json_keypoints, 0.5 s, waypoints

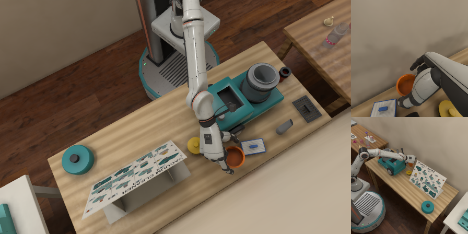R 734 -429 135, 56 31 -77, 49 -87 0, 76, tips 21 0 177, 21 133 178, 9 61 105, -14 57 94, -30 55 84. Base. Camera 715 -697 1133, -26 22 -94, 73 69 -4
{"arm": {"points": [666.7, -466.3, 227.5, 710.2, -386.7, 135.5, 757.3, -470.4, 135.4], "thumb": [21.0, -0.2, 176.6], "index": [21.4, 132.9, 177.9], "middle": [9.1, 61.4, 104.9], "ring": [-14.1, 57.1, 93.7], "little": [-30.5, 54.9, 84.1]}, "base": [0.0, 0.0, 0.000]}

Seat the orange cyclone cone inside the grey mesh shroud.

{"arm": {"points": [668.0, -464.2, 211.5, 710.4, -385.3, 118.3, 757.7, -468.8, 118.6], "thumb": [21.1, 0.3, 176.4], "index": [21.5, 132.8, 178.0], "middle": [9.1, 61.4, 105.1], "ring": [-14.2, 57.1, 93.8], "little": [-30.0, 55.3, 83.5]}, "base": [0.5, 0.5, 0.000]}
